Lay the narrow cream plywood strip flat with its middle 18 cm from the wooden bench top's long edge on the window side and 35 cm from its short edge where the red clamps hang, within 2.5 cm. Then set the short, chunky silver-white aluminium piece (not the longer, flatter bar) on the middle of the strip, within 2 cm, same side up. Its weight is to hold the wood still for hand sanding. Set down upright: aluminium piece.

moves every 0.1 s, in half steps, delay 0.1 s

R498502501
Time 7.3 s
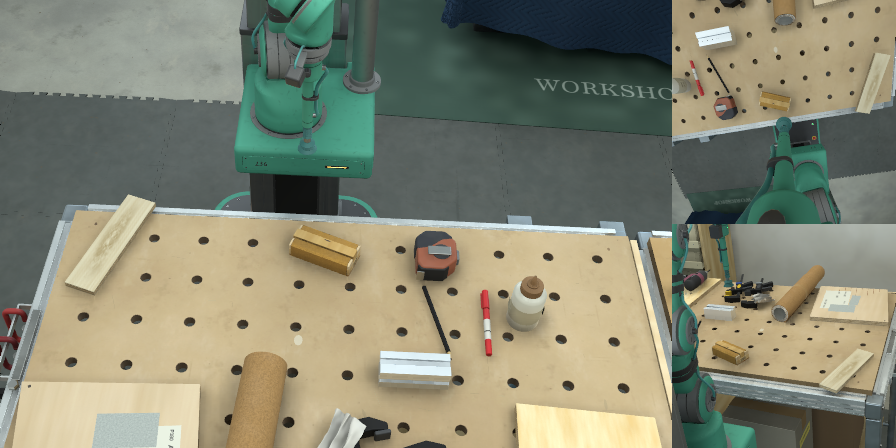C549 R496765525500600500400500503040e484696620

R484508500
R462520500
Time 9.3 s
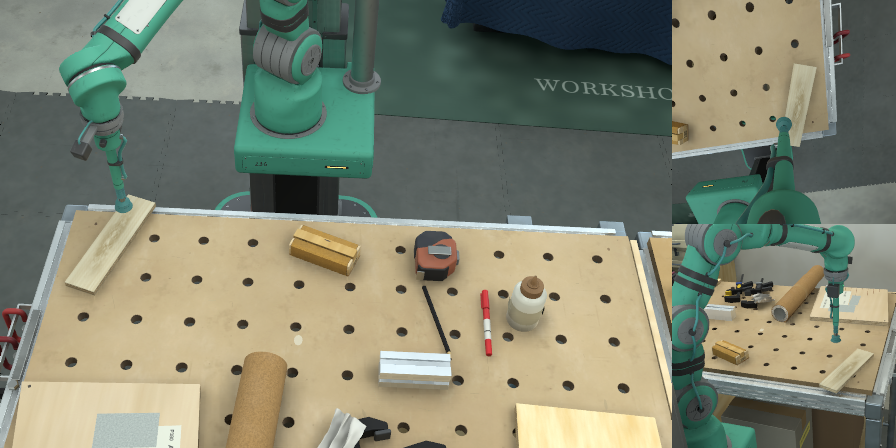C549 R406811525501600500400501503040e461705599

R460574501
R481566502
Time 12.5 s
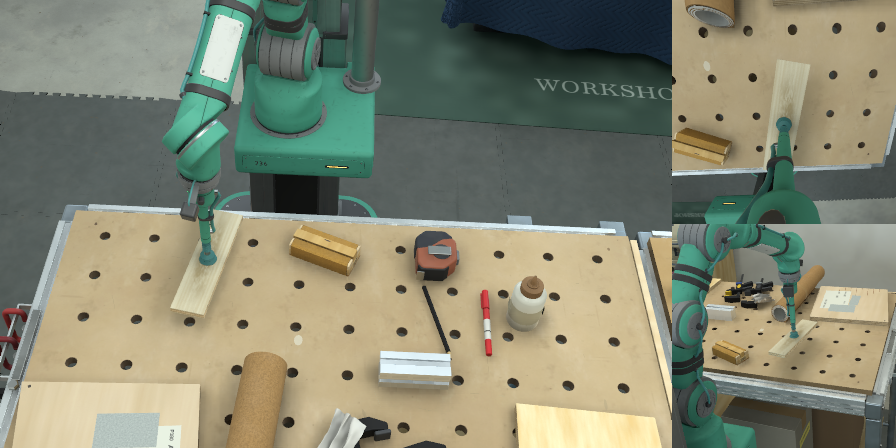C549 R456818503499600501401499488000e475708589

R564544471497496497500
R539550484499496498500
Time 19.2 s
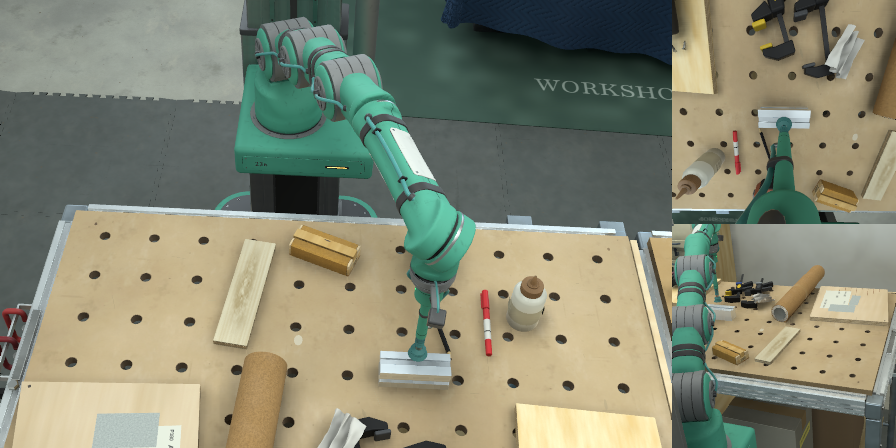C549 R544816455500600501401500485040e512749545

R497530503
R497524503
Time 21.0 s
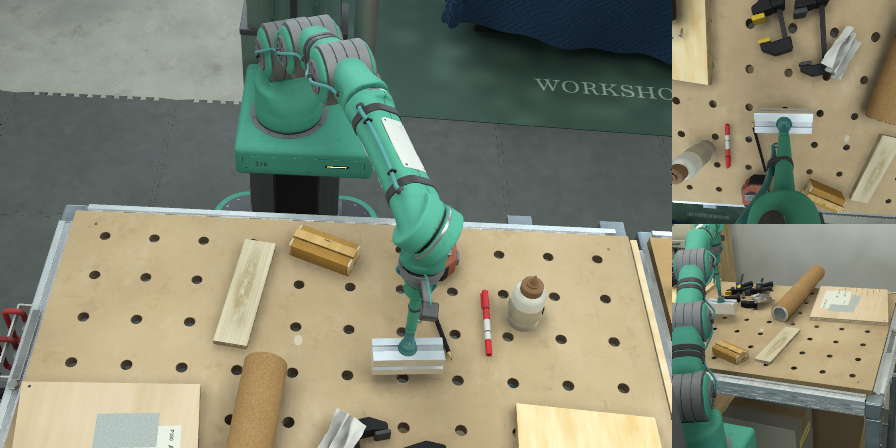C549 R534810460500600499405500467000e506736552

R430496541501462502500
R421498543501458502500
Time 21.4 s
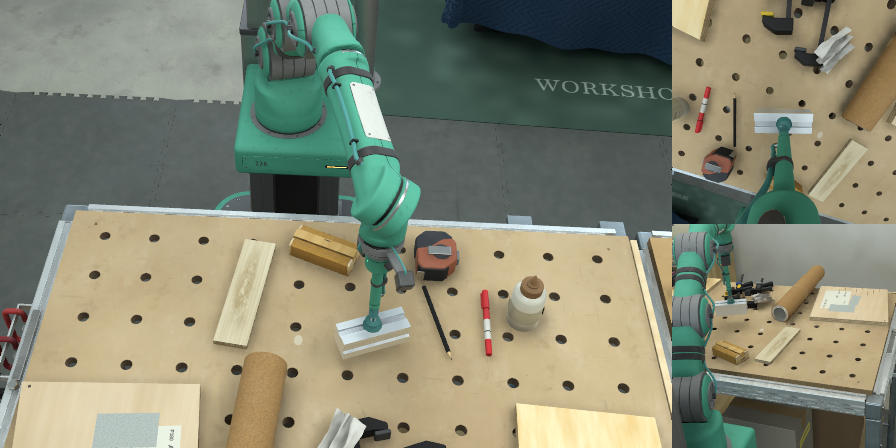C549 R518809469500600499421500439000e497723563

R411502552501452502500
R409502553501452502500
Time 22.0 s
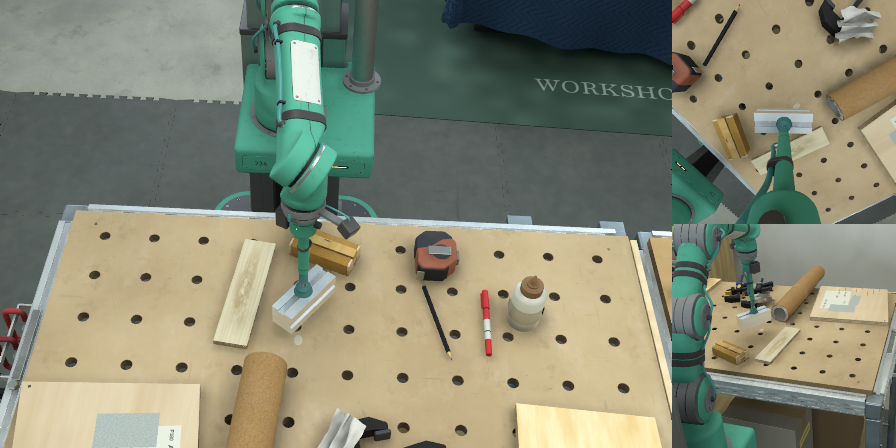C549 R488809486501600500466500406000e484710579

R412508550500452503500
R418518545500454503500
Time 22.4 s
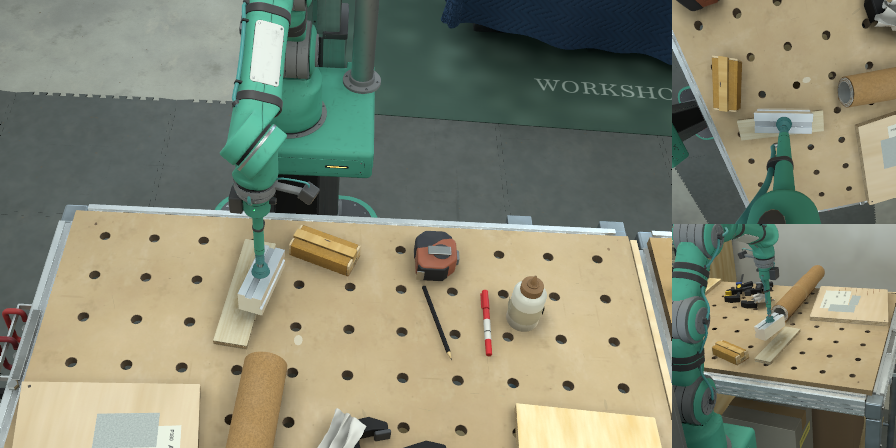C549 R471813496501600499499499400000e479707587

R480538511
R493528503
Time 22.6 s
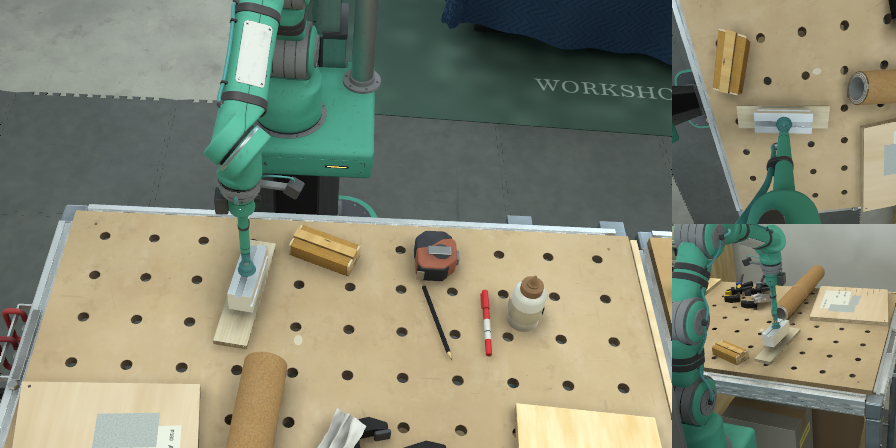C549 R468817498500600500502500400000e478707587

R497516500
hold
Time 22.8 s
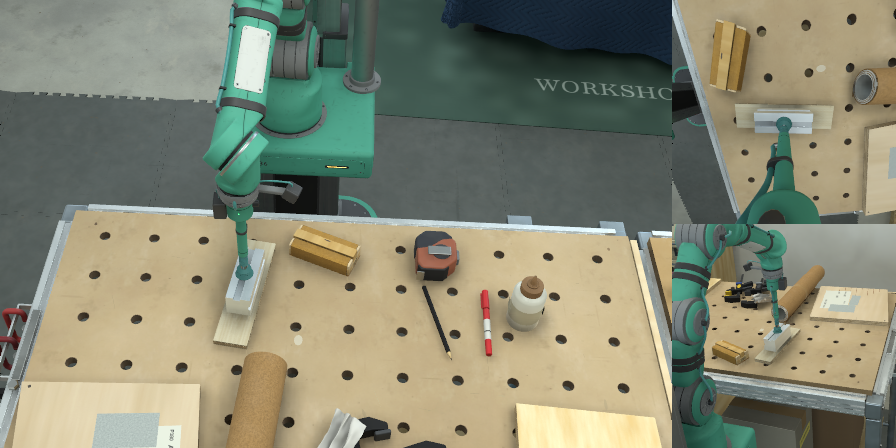C549 R468819498500600500502500400000e478708586

hold
R499506498500500500530
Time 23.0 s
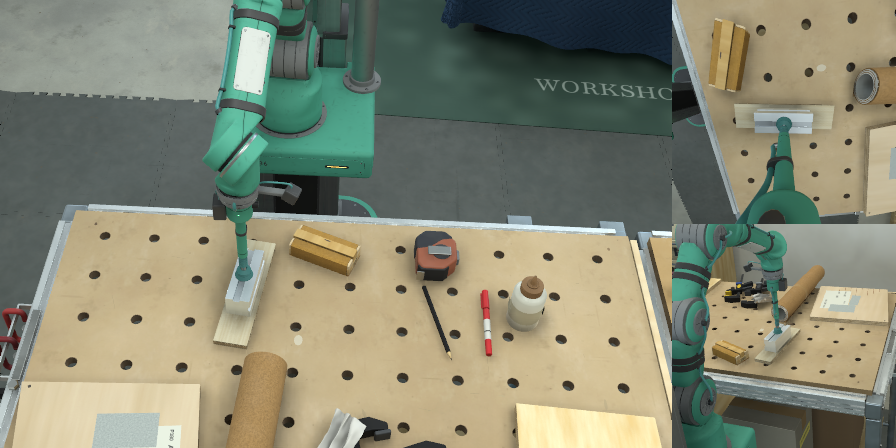C549 R468819498500600500502500400000e478707586

hold
hold
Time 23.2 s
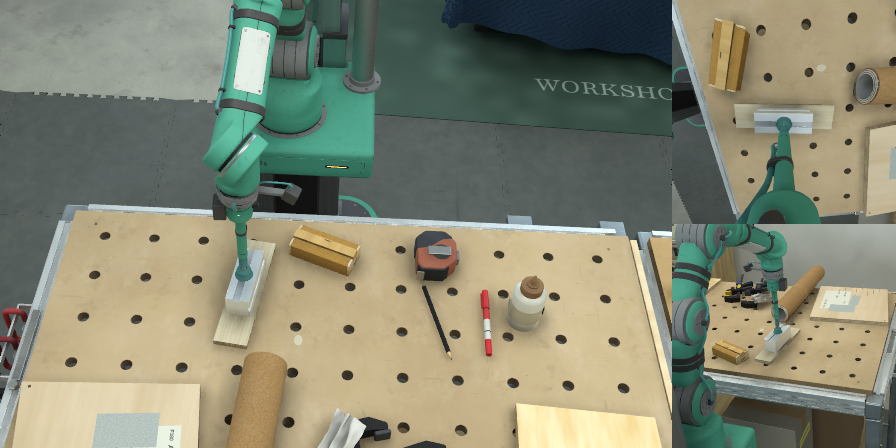C549 R468819498500600500502500400000e478708586

hold
R500506500
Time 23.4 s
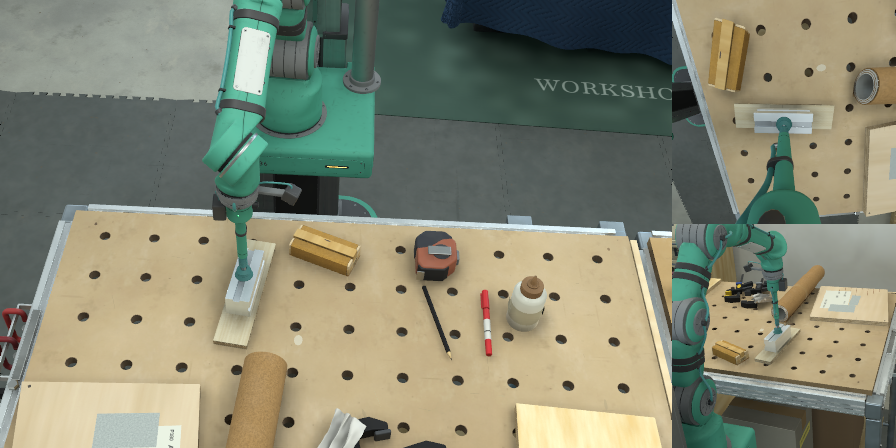C549 R468819498500600500502500400040e478708586

hold
R501496502
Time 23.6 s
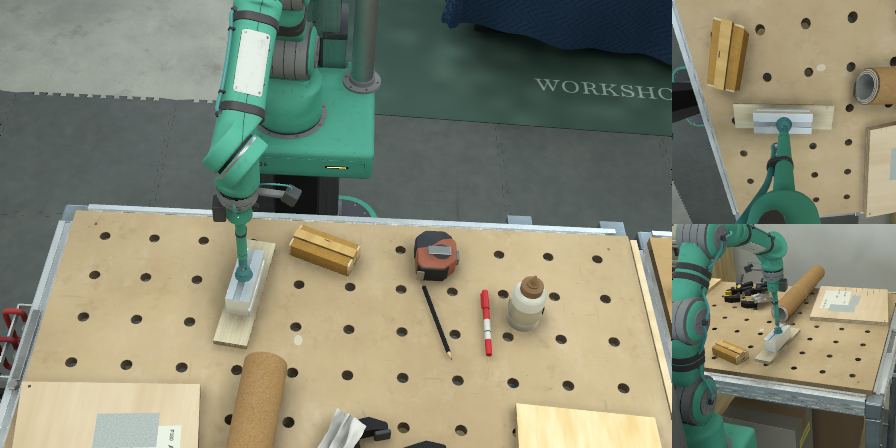C549 R468819498500600500502500400040e478708586

R500478500
R498456501
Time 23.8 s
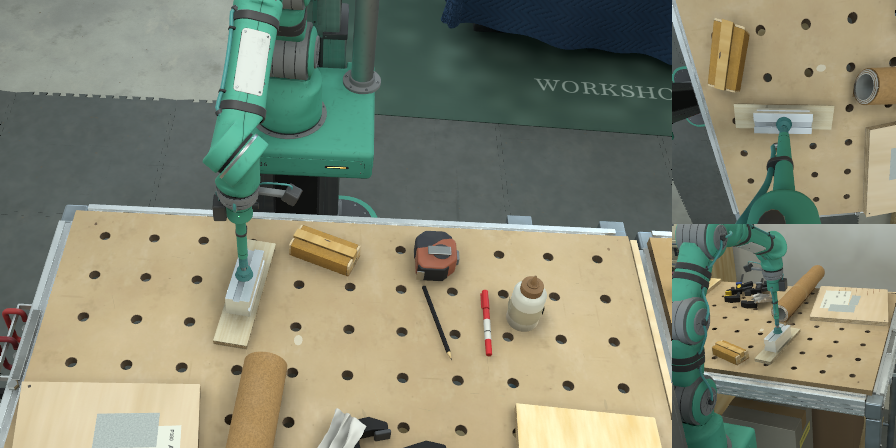C549 R468817497500600500502500400040e478707587

R498438501
R500426500
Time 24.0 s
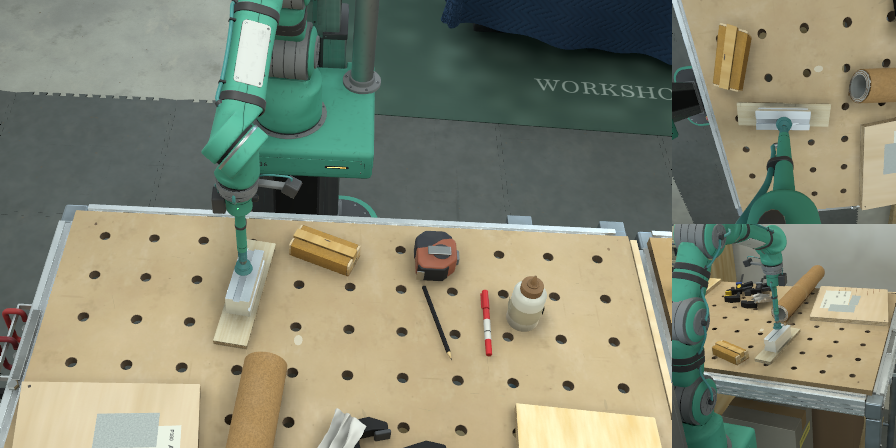C549 R468810498500600499502499400040e478706589

R501422502
R500426503
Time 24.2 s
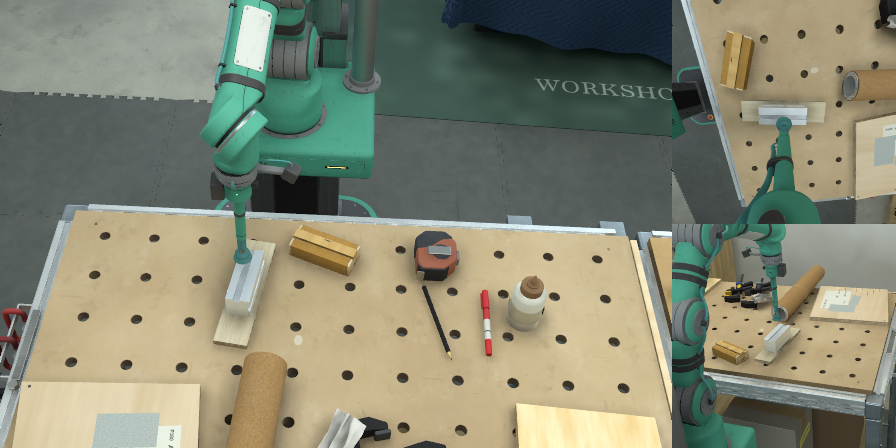C549 R468802498500600499502499400040e479704591

R498440501
R498458501
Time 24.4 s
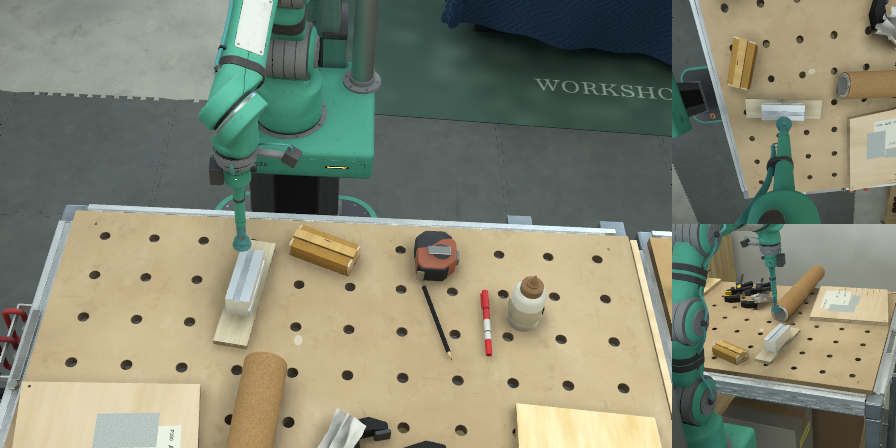C549 R468794498500600499502499400040e479703593

R500480500
hold
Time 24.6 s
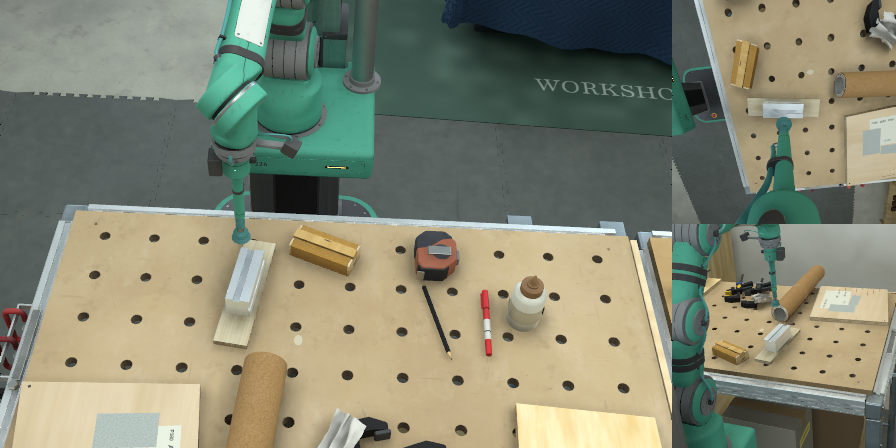C549 R468792498500600500502500400040e479703593

hold
hold
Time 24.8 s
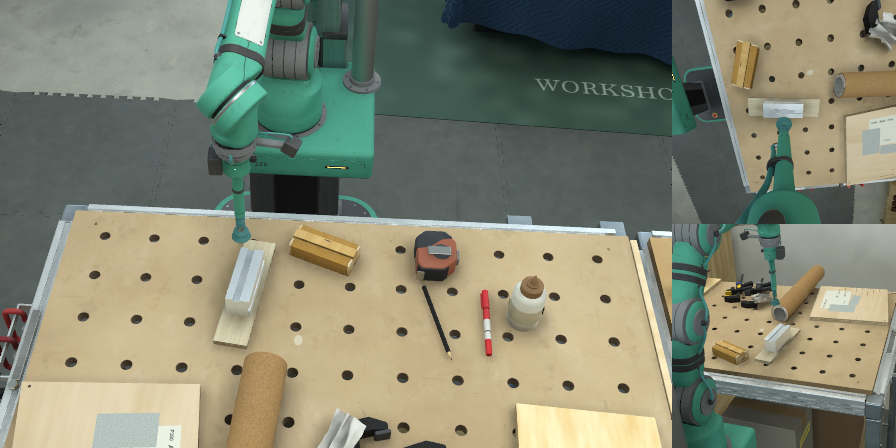C549 R468792497500600500502500400040e479703593

hold
hold
R500500503
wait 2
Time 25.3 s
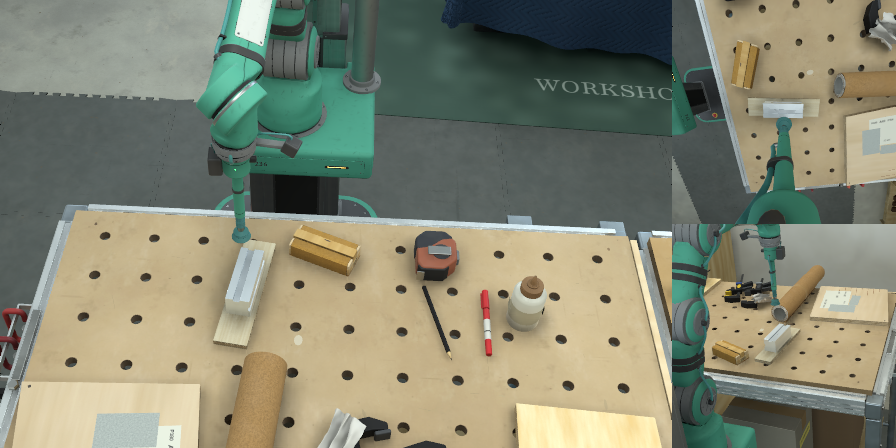C549 R468791498500600500502500400040e479703593

R498502501
hold
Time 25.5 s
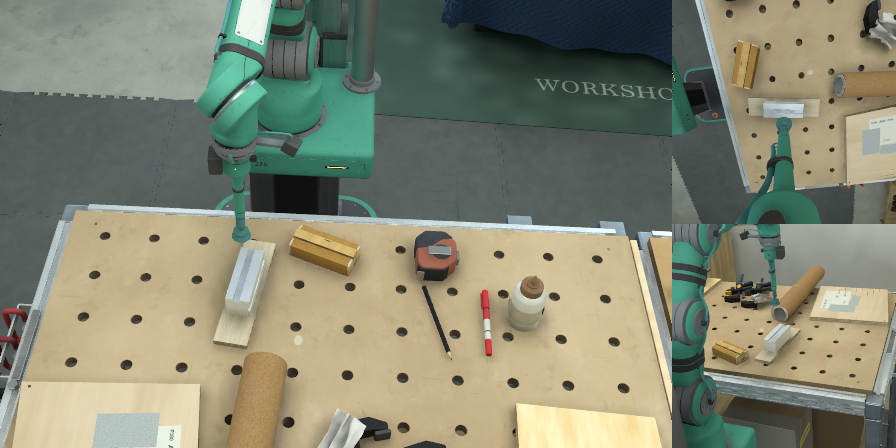C549 R468791498500600500502500400040e479703593

hold
hold
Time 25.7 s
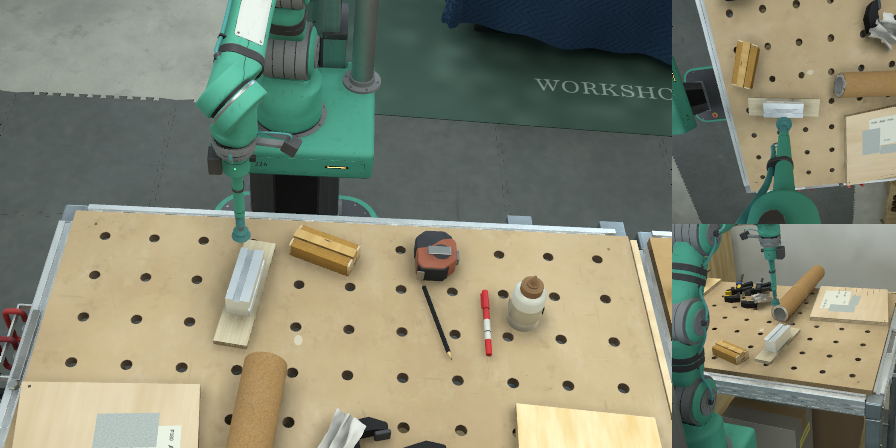C549 R468791498500600500502500400040e479703593

hold
hold
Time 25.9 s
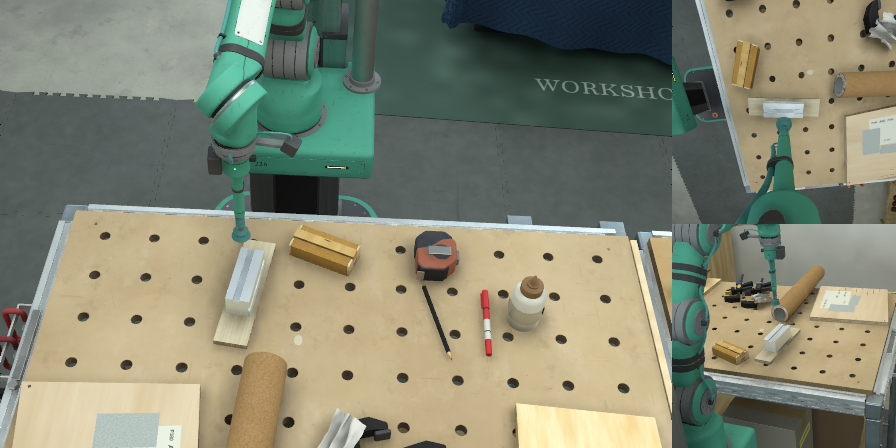C549 R468791498500600500502500400040e479703593

hold
hold
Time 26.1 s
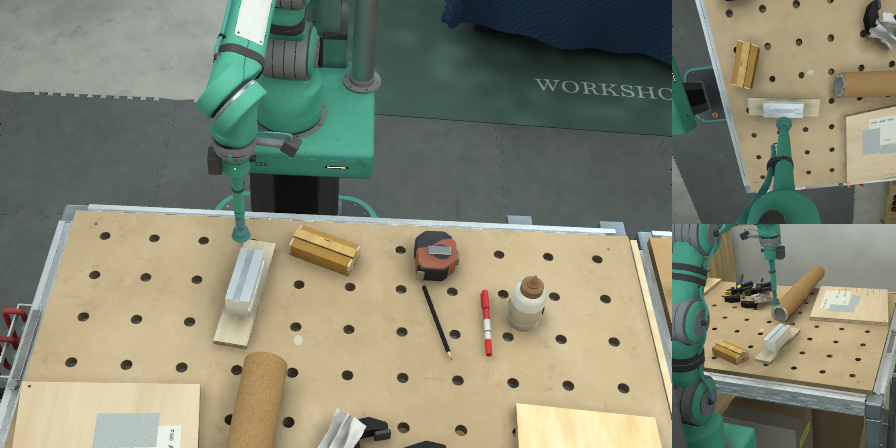C549 R468791498500600500502500400040e479703593

done
